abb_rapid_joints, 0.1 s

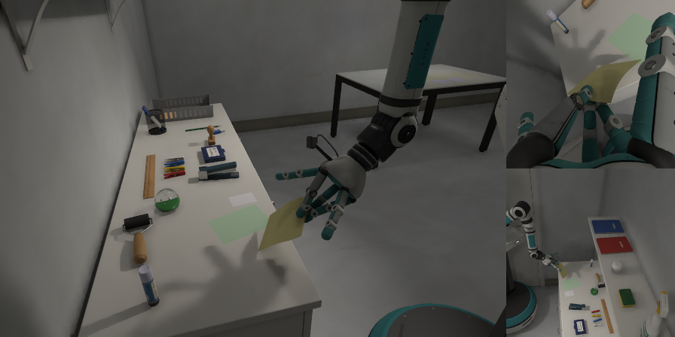R joints -26 41 136 155 46 2, 471 284 912, 48 57 -67, -43 -51 -75, 0, tips 0 -8 151, 110 -36 132, 6 6 151, -5 5 150, -108 -35 133. Torso joints 776. Camera 284 778 1309, 47 -74 -48, -85 -52 -3
MoveAbsJ [-25.6,41.4,135.9,154.6,45.9,1.6], vmax, fine, tool0;
g_MoveTo 0.0;
Set_thumb [0.0,-8.3,150.7];
Set_index [109.9,-35.9,131.9];
Set_middle [5.7,6.2,151.1];
Set_ring [-5.3,4.6,150.3];
Set_little [-107.9,-35.0,133.3];
Set_torso [776.1];

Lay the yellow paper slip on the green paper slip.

MoveAbsJ [-19.0,40.0,131.6,136.2,42.4,7.9], vmax, fine, tool0;
Set_thumb [0.0,0.9,146.2];
Set_index [109.9,-36.0,132.0];
Set_middle [0.5,0.7,148.1];
Set_ring [-1.3,1.7,147.6];
Set_little [-107.3,-35.1,133.3];
